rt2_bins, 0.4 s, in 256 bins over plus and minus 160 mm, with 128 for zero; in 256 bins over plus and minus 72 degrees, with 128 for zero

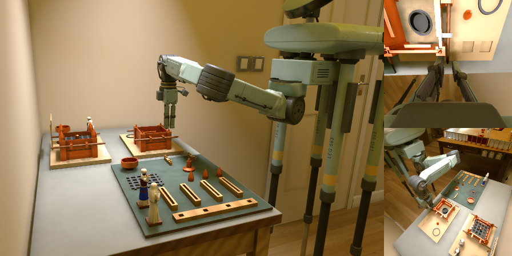R 573 -296 88, 0 -1 -100, -5 -100 1, 18. Base. Camera 1008 834 383, -42 -87 -25, -90 43 3

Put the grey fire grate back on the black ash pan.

0 135 142 158 128 128 128 217 128 128 128
